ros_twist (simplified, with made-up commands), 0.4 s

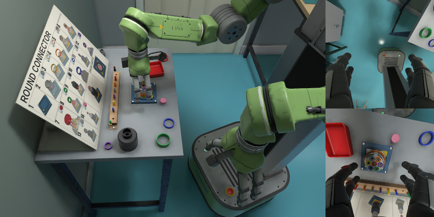R 484 -219 70, 0 -1 -100, 16 99 -1, 102, tips 18 -59 147, 18 59 147, -18 59 147, -18 -59 147. L 403 201 176, 0 0 -100, 0 -100 0, 126, tips 18 74 147, 18 -74 147, -18 -74 147, -18 74 147. Base. Camera 667 343 749, -26 -52 -81, -92 40 4

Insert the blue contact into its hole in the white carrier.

right_twist: {linear: {x: 0.119, y: 0.064, z: 0.006}, angular: {x: 0.01, y: -0.01, z: -0.66}}
right_gripper: {position: 0.077}
right_thumb: {thumb_x: 0.000, thumb_y: 0.018, thumb_z: 0.000}
right_index: {index_x: 0.000, index_y: -0.033, index_z: -0.010}
right_middle: {middle_x: 0.000, middle_y: -0.034, middle_z: -0.008}
right_ring: {ring_x: 0.000, ring_y: 0.034, ring_z: -0.008}
left_twist: {linear: {x: 0.000, y: 0.000, z: 0.000}, angular: {x: 0.00, y: 0.00, z: 0.00}}
left_gripper: {position: 0.126}
left_thumb: {thumb_x: 0.000, thumb_y: 0.000, thumb_z: 0.000}
left_index: {index_x: 0.000, index_y: 0.000, index_z: 0.000}
left_middle: {middle_x: 0.000, middle_y: 0.000, middle_z: 0.000}
left_ring: {ring_x: 0.000, ring_y: 0.000, ring_z: 0.000}
cmd_vel: {linear: {x: 0.000, y: 0.000}, angular: {z: 0.000}}
